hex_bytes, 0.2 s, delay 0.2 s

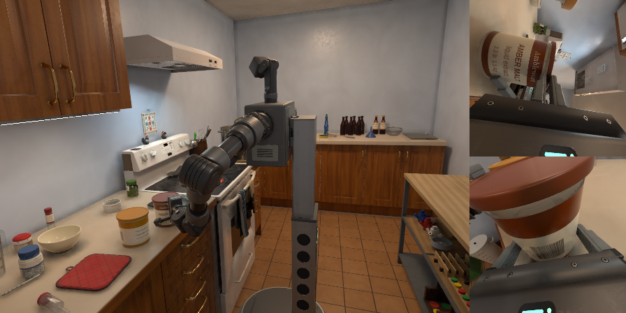R -323 550 1223, -69 37 -62, -67 -1 74, 106. L -304 454 1150, -45 0 89, 0 -100 0, 8. Base. Camera 1495, -1 22 97, 100 4 0

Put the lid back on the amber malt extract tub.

8008008008008008001E5800800800800800800B4B800800800
